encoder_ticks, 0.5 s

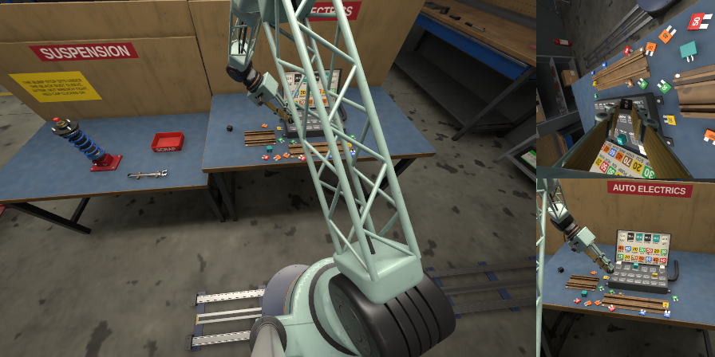R joints -17 50 90 -44 66 68, 842 17 993, -5 -68 -73, 38 66 -64, 26. Torso joints 166. Base. Camera 51 203 1585, 57 -5 -82, -9 -100 0
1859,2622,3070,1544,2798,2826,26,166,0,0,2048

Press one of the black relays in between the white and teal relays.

1887,2648,3001,1523,2799,2301,17,166,0,0,2048
